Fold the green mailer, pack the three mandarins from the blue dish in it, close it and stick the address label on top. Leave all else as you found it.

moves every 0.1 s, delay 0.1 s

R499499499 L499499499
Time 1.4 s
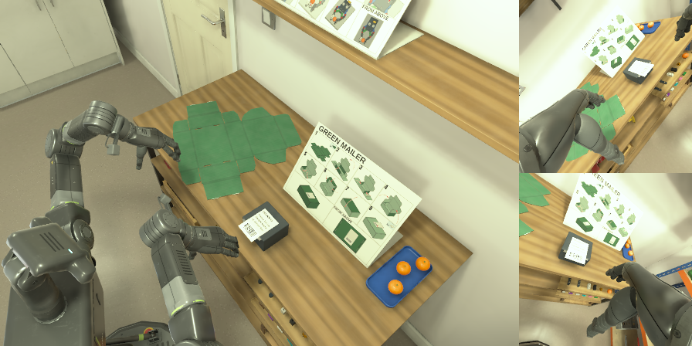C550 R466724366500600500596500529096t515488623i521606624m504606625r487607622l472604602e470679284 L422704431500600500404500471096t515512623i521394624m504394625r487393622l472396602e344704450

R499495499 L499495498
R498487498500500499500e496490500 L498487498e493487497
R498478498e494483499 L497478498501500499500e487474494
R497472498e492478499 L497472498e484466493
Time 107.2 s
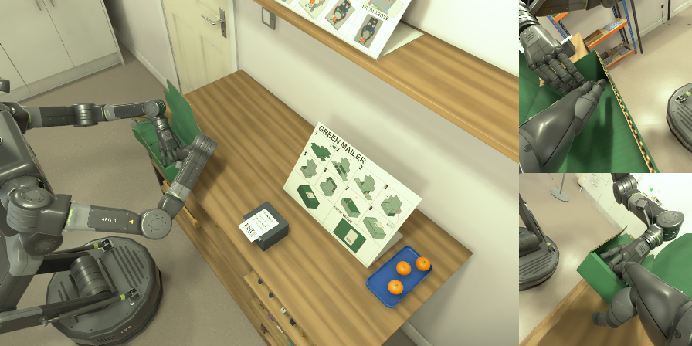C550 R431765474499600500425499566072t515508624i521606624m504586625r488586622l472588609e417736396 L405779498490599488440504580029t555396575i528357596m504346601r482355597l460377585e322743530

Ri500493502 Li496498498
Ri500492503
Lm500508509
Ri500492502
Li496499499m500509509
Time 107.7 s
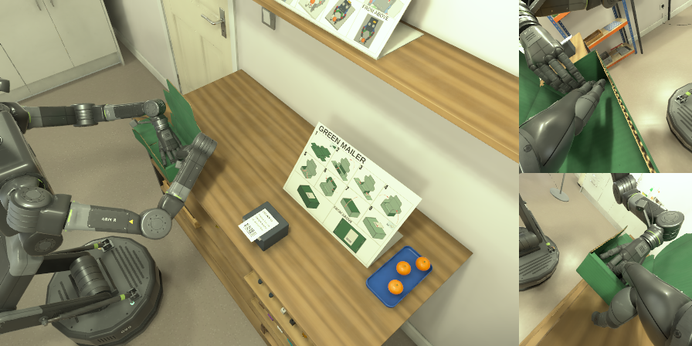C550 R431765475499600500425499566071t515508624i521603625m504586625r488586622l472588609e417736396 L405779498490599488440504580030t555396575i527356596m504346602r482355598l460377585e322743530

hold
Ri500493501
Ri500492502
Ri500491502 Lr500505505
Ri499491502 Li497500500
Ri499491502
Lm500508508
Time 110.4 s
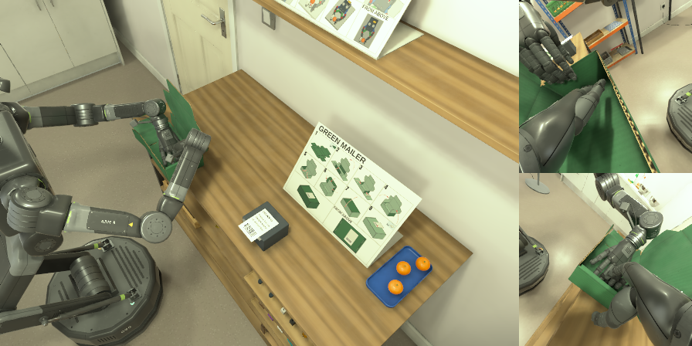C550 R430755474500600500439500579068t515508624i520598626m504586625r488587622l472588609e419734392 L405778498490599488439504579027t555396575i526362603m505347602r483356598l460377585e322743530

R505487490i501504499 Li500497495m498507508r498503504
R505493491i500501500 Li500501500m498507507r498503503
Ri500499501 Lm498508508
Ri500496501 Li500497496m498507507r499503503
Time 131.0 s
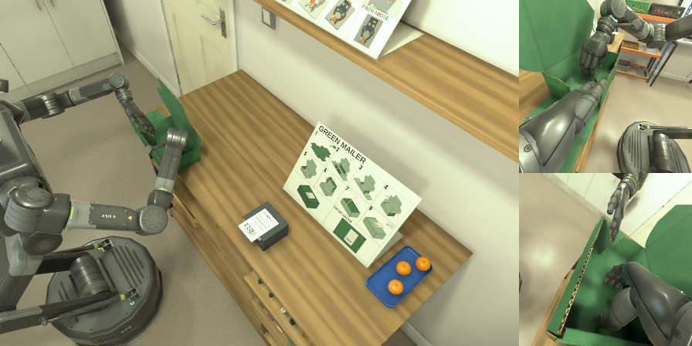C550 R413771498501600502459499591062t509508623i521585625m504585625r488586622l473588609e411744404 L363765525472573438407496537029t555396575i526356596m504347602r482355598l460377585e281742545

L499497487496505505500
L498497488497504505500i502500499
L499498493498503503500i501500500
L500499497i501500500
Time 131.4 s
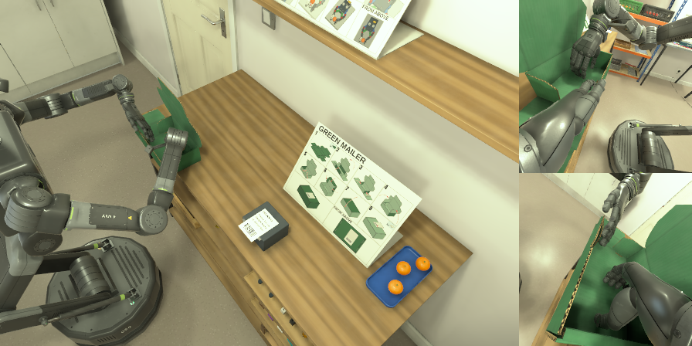C550 R413771498501600502459499591062t509508623i521585625m504585625r488587622l473588609e411744404 L362764521464569437410492542030t555396575i527356594m504347602r482355598l460377585e285742545

Li501500501
Li502500502
hold
L501500500501500499500
L502502507502498497500
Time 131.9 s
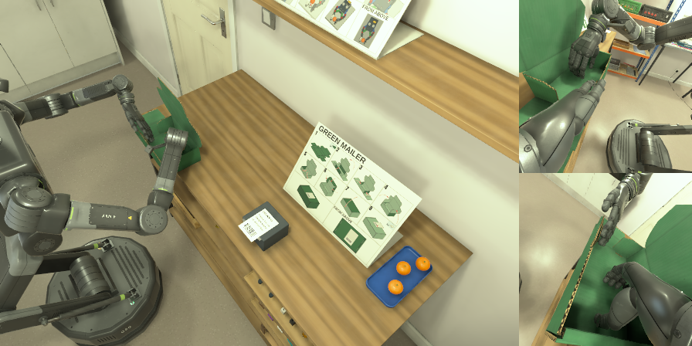C550 R413771498501600502459499591062t509508623i521585625m504585625r488586622l473588609e411744404 L362764521464568436410492543030t555396575i527355594m504347602r482355598l460377585e285742545

L502503513504495495500i502501502
L501504518505493494500i501502502
L498504518506493493500i500503504
L494504515506493493500
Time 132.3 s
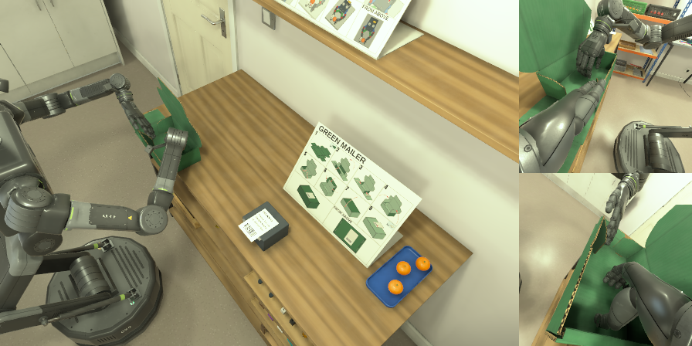C550 R413771498501600502459499591062t509508623i521585625m504585625r488586622l473588609e411744404 L362766526474574438407497536030t555396575i528356596m504347602r482355598l460377585e280742545

L491504513506493494500i499502502
L488504510506493495500
L487504507506494495500i499499499
L488503505505495495500
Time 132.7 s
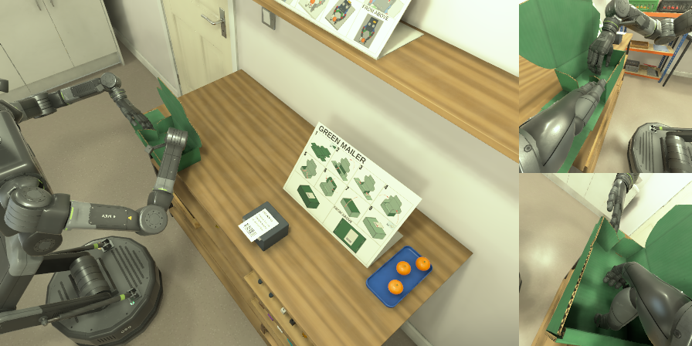C550 R413771498501600502459499591062t509508623i521585625m504585625r488587622l473588609e411744404 L358768531487581443404502526028t555396575i527358598m504347602r482355598l460377585e268741545

L489503503505496496500
L488503503508499494500
L487503503511502491500
L487504504513504490500
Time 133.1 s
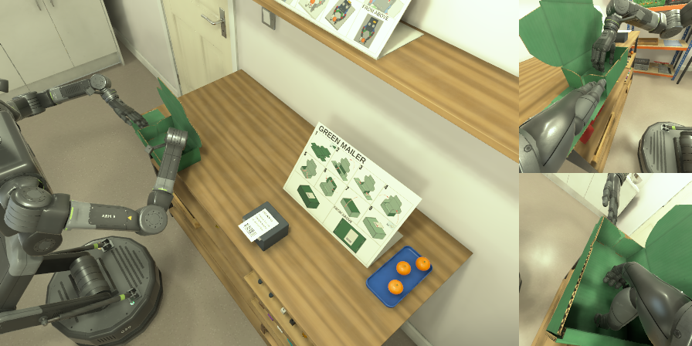C550 R413771498501600502459499591062t509508623i521585625m504585625r488586622l473588609e411744404 L354769533494586449403507523029t555396575i527357597m504347602r482355598l460377585e261739544

L488504504513505490500
L488503504512505490500
L488503504512505490500
L488502505512505490500e477485497
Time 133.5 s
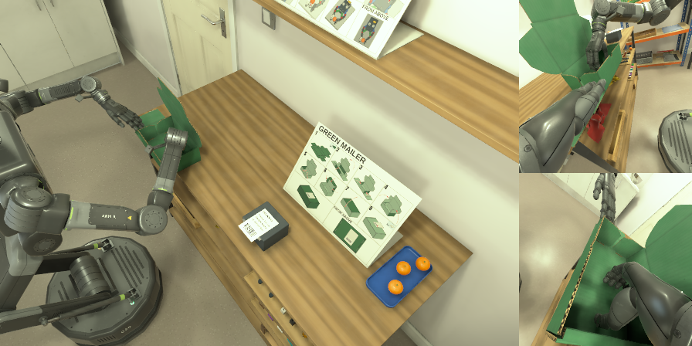C550 R413771498501600502459499591062t509508623i521585625m504585625r488586622l473588609e411744404 L349771535505594465406517531029t555396575i527357597m504347602r482355598l460377585e251736543

L489502505513505490500
L489502506513504490500
L490502505512504490500
L494501504508503494500
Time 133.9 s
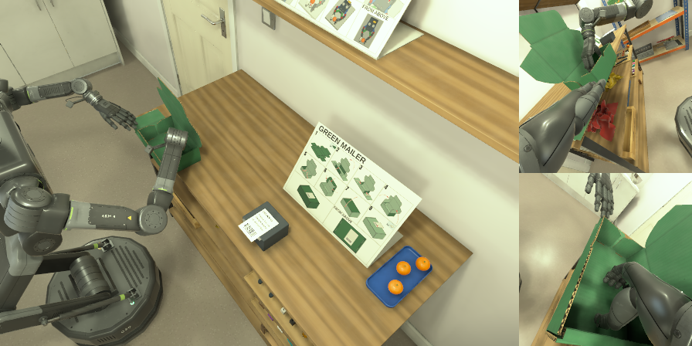C550 R413771498501600502459499591062t509508623i521585625m504585625r488587622l473588609e411744404 L344772538518597482412524540029t555396575i527357597m504347602r482355598l460377585e241730541

hold
L502500500500500500500
hold
L502500500
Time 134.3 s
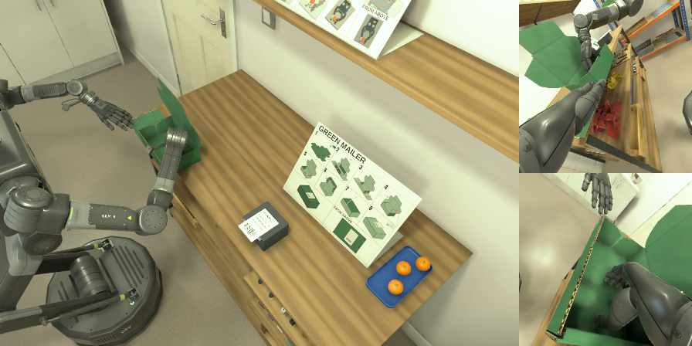C550 R413771498501600502459499591062t509508623i521585625m504585625r488587622l473588609e411744404 L342772539523597488414526544029t555396575i527357597m504347602r482355598l460377585e238728540

L504495503
L508487508
L514475514
L519465519499500499500
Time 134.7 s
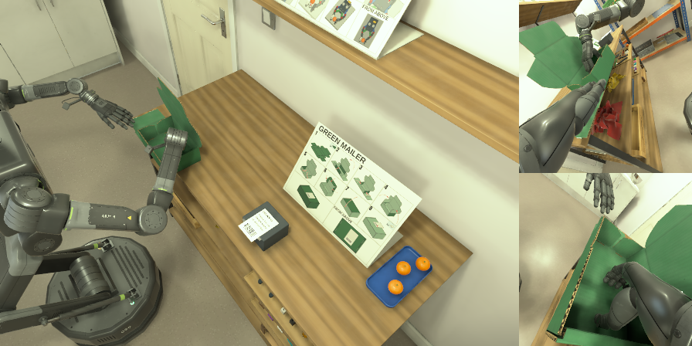C550 R413771498501600502459499591062t509508623i521585625m504585625r488587622l473588609e411744404 L344768542523597488414526544029t555396575i527357597m504347602r482355598l460377585e240728542

L525460520
L529463516
L534470507
L538479497
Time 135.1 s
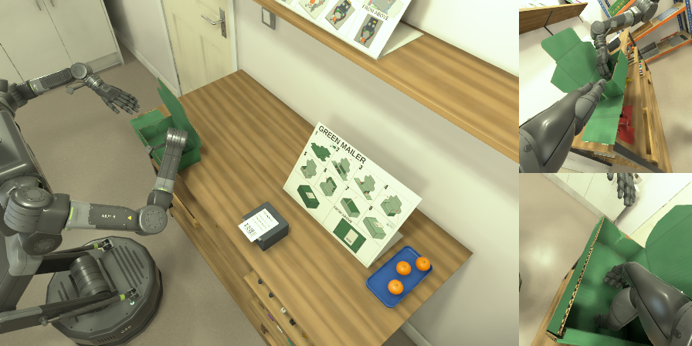C550 R413771498501600502459499591062t509508623i521585625m504585625r488587622l473588609e411744404 L352755548524596487414527544029t555396575i527357597m504347602r482355598l460377585e250730545

L543488487
L547495480
L548498476
L546499477
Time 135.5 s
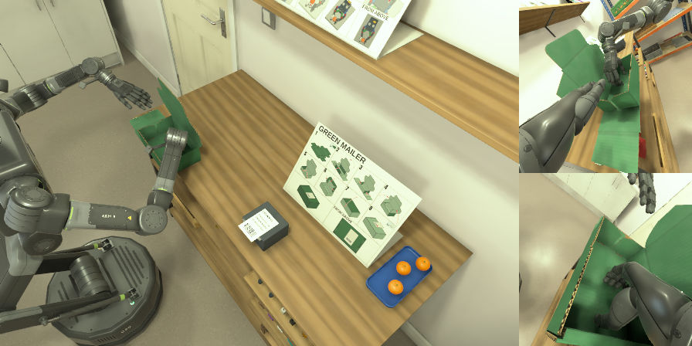C550 R413771498501600502459499591062t509508623i521585625m504585625r488586622l473588609e411744404 L368749544523596487414527544029t555396575i527357597m504347602r482355598l460377585e268735548

L539499485
L529498496
L521497506
L518496510l499500500
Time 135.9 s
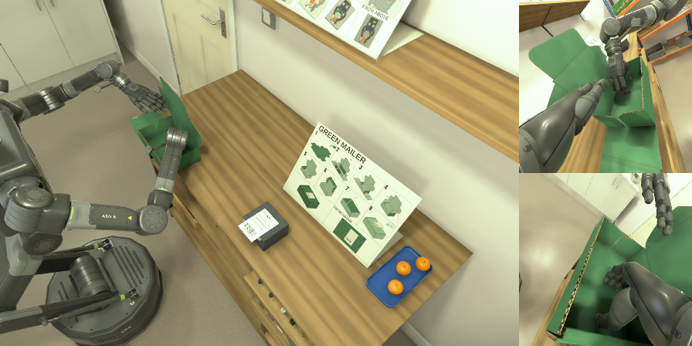C550 R413771498501600502459499591062t509508623i521585625m504585625r488586622l473588609e411744404 L384749538523596487414527544029t555396575i527357597m504347602r482355598l461377585e283737548

L517496510
L517496510500499499500l498499499
L514497509
L509498506
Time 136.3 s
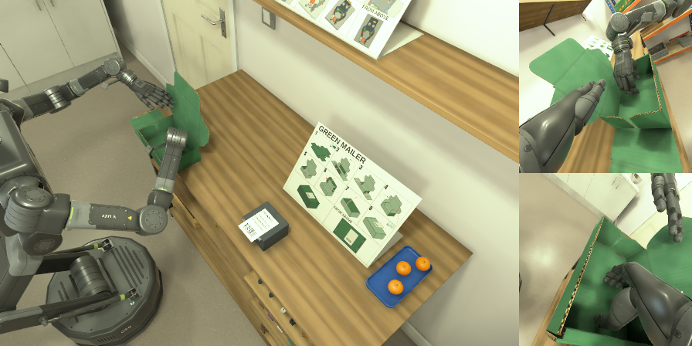C550 R413771498501600502459499591062t509508623i521585625m504585625r488586622l473588609e411744404 L390747542524596487414527544029t555396575i527357597m504347602r482355598l461378586e290736548

L501500500
L494501494l497499498
L485502491
L478504490
